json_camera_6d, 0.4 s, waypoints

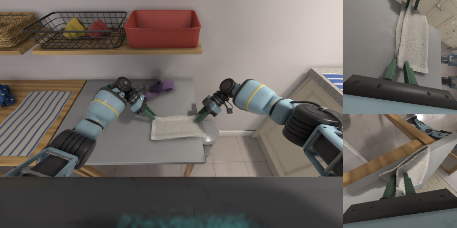R 138 22 689, -61 67 43, 2 56 -83, 20. L -96 12 686, 62 65 44, 1 56 -83, 21. Base. Head 0 52. Camera 580, 0 -62 -79
{"right": {"position": [0.138, 0.022, 0.689], "rotation": [0.791, 0.497, 0.356, 0.024, 0.557, -0.830], "gripper": 0.020}, "left": {"position": [-0.096, 0.012, 0.686], "rotation": [0.784, -0.517, -0.343, 0.008, 0.561, -0.828], "gripper": 0.021}, "base": [0.000, 0.000, 0.000], "head": [0.000, 0.908]}

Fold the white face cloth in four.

{"right": {"position": [0.138, 0.014, 0.694], "rotation": [0.796, 0.493, 0.351, 0.021, 0.557, -0.830], "gripper": 0.025}, "left": {"position": [-0.097, 0.001, 0.690], "rotation": [0.784, -0.518, -0.343, 0.008, 0.561, -0.828], "gripper": 0.028}, "base": [0.000, 0.000, 0.000], "head": [0.000, 0.906]}
